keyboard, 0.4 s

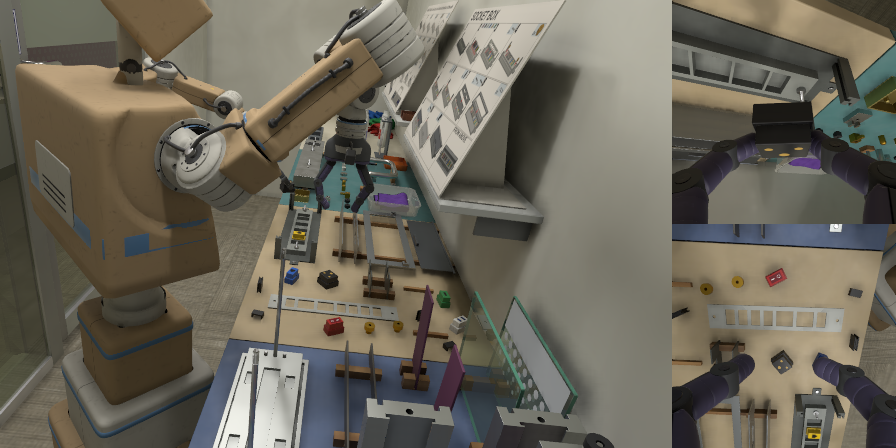R 52 346 890, 0 100 0, -100 0 2, 44, tips 0 -31 146, 0 30 146. L -99 493 1404, 60 76 24, -38 0 93, 31, tips 0 24 146, 0 -24 146. Base. Camera 627, 5 40 91, 99 -12 0

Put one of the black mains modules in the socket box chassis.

L> d27 f25 s11 e11 x15
